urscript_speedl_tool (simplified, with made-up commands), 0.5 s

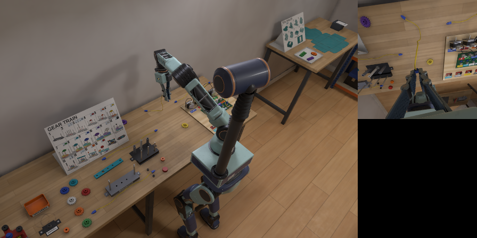R 35 1141 1327, 21 96 -18, 65 0 76, 11. Base. Camera 1384, 7 71 70, 100 -9 0

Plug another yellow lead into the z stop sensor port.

speedl(in_tool([0.100, 0.002, -0.234, -0.04, 0.58, -0.39]), a=5)
rq_move(255)
set_base([0.000, 0.000, 0.000])
